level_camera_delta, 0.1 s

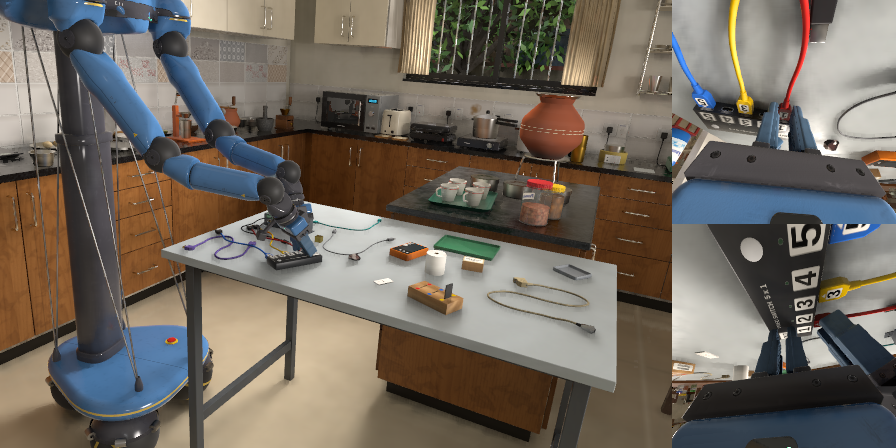R -43 516 1388, 49 82 31, -55 2 83, 12. L -72 529 1447, 23 91 -34, 83 0 56, 19. Base. Camera 556, 2 30 95, 100 -6 0

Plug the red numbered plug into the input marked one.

R497517502500500503501 L503502497498500499481 B500500499
